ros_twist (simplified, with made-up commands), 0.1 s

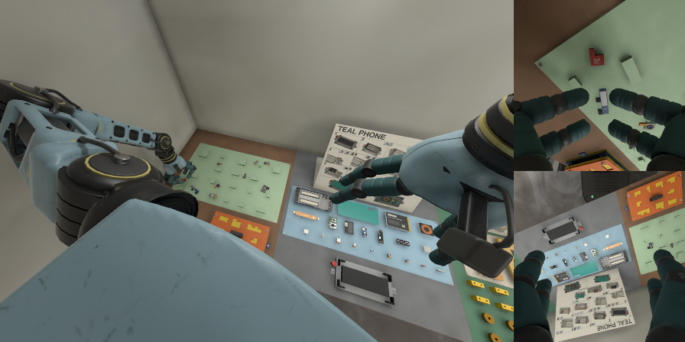R 280 -54 488, 0 0 -100, 0 100 0, 112, tips 19 -66 131, 19 66 131, -19 66 131, -19 -66 131. L 225 537 48, -3 -17 -99, 98 -19 0, 17, tips 19 16 109, 19 -17 109, -19 -17 109, -19 17 109. Base. Camera 109 45 718, 43 32 -84, 60 -80 0

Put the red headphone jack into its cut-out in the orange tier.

right_twist: {linear: {x: 0.000, y: 0.000, z: 0.000}, angular: {x: 0.00, y: 0.00, z: 0.00}}
right_gripper: {position: 0.112}
right_thumb: {thumb_x: 0.000, thumb_y: 0.000, thumb_z: 0.000}
right_index: {index_x: 0.000, index_y: 0.000, index_z: 0.000}
right_middle: {middle_x: 0.000, middle_y: 0.000, middle_z: 0.000}
right_ring: {ring_x: 0.000, ring_y: 0.000, ring_z: 0.000}
left_twist: {linear: {x: 0.005, y: 0.012, z: -0.002}, angular: {x: 0.00, y: 0.00, z: 0.00}}
left_gripper: {position: 0.017}
left_thumb: {thumb_x: 0.000, thumb_y: 0.000, thumb_z: 0.000}
left_index: {index_x: 0.000, index_y: 0.000, index_z: 0.000}
left_middle: {middle_x: 0.000, middle_y: 0.000, middle_z: 0.000}
left_ring: {ring_x: 0.000, ring_y: 0.000, ring_z: 0.000}
cmd_vel: {linear: {x: 0.000, y: 0.000}, angular: {z: 0.00}}
